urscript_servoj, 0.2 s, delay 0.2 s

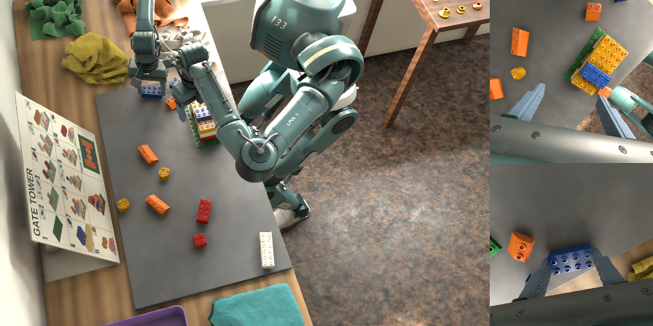R joints 84 35 -101 103 -98 77 6, 436 -121 32, 0 1 -100, 90 -45 0, 63. L joints 87 34 -79 119 93 -100 12, 363 92 173, 0 0 -100, -96 -29 0, 82. Torso joints 343. Base. Camera 626 933 1373, -23 -45 -86, -92 38 5
servoj([1.4717, 0.6072, -1.7576, 1.7970, -1.7074, 1.3442, 0.1032]) # right
rq_move(110) # right
servoj([1.5244, 0.5889, -1.3721, 2.0748, 1.6237, -1.7407, 0.2131]) # left
rq_move(66) # left
set_torso([0.343])
set_base([0.000, 0.000, 0.0000])

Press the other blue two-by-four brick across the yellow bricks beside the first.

servoj([1.5124, 0.6055, -1.7303, 1.8364, -1.6687, 1.3895, 0.1164]) # right
rq_move(133) # right
servoj([1.5043, 0.7168, -1.3974, 1.9240, 1.5668, -1.7112, 0.5210]) # left
set_torso([0.345])
